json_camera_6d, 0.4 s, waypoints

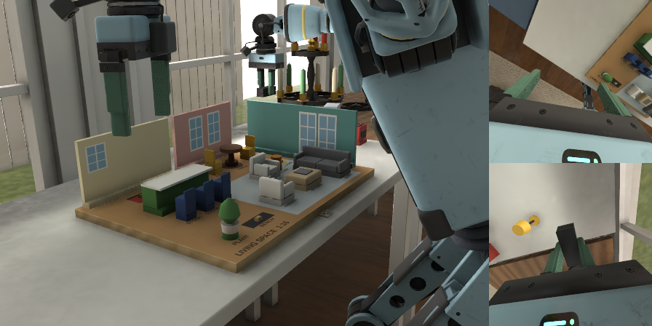R 73 -240 1619, 3 95 30, -78 -17 61, 27. L -128 -60 620, 2 96 29, 24 -29 93, 110. Base. Camera 393, -3 -95 -30
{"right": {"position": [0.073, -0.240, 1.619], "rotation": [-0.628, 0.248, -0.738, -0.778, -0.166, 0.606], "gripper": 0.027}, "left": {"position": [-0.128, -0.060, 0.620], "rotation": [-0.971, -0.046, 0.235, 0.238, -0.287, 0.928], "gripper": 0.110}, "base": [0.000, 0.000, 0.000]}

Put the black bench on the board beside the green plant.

{"right": {"position": [0.072, -0.240, 1.619], "rotation": [-0.628, 0.249, -0.737, -0.778, -0.166, 0.606], "gripper": 0.017}, "left": {"position": [-0.128, -0.060, 0.619], "rotation": [-0.971, -0.046, 0.235, 0.238, -0.288, 0.928], "gripper": 0.110}, "base": [-0.012, 0.057, -0.067]}
